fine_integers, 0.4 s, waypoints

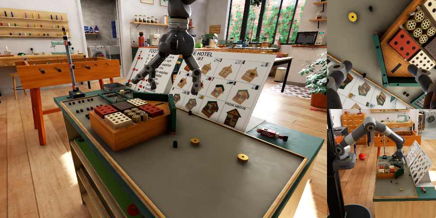R 629 55 165, -3 6 -100, -53 84 7, 119, tips 0 -75 176, 30 124 157, 0 67 178, -30 125 157. Camera 186 -328 309, 67 65 -36, 69 -72 0
62901,5456,16529,8701,-30042,-1071,11898,0,-7491,17637,3034,12444,15728,0,6737,17802,-3034,12471,15702

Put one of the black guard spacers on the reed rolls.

61115,3536,17945,4352,-31052,-1054,9036,0,-6263,17614,3034,12469,15722,0,4830,17806,-3034,12467,15718
